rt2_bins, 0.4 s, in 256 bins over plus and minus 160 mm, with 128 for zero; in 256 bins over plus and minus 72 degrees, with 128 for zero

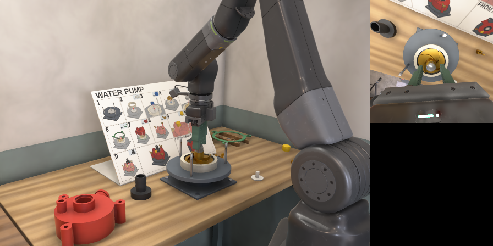R 454 -269 128, 0 0 -100, 6 -100 0, 44. Base. Camera 36 652 484, 43 -86 -28, -89 -46 1

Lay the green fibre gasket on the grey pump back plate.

0 137 71 143 102 111 158 154 128 128 128
